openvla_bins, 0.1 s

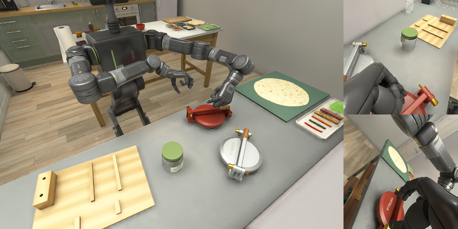R 66 -140 864, 38 78 49, 88 -46 6, 50, tips 15 15 125, 24 79 125, 7 79 125, -10 40 66, -21 39 60. L 185 -61 785, -53 41 75, 18 -81 56, 0, tips 21 -44 80, 18 -46 124, 6 -44 74, -10 -40 66, -22 -38 60. Base. Camera 1593, -1 -73 -68

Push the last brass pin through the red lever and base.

done
